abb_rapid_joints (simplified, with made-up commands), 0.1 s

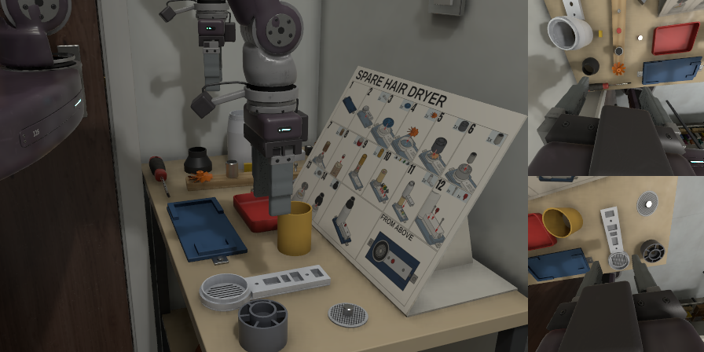R joints -17 38 11 103 1 27 0, 443 -71 148, 0 1 -100, 29 -96 0, 56. L joints 30 13 21 114 0 33 -30, 344 354 229, 0 0 -100, 0 -100 0, 94. Torso joints 749. Base. Camera 411 -738 429, 3 93 -35, 100 -3 0
T_ROB_R: MoveAbsJ [-16.9,38.4,10.5,103.4,0.5,27.3,-0.2], v10, fine, tool0;
T_ROB_R: g_MoveTo 56.0;
T_ROB_L: MoveAbsJ [30.2,12.7,20.5,113.7,0.1,33.2,-30.2], v10, fine, tool0;
T_ROB_L: g_MoveTo 94.0;
Set_torso [749.0];
Set_base [0.0,0.0,0.0];

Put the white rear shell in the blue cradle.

T_ROB_R: MoveAbsJ [-16.9,37.7,10.4,103.7,0.5,27.9,-0.3], v200, fine, tool0;
T_ROB_L: MoveAbsJ [30.2,12.0,20.1,113.9,0.1,34.1,-30.2], v200, fine, tool0;
Set_torso [724.9];
Set_base [0.0,-0.1,0.0];
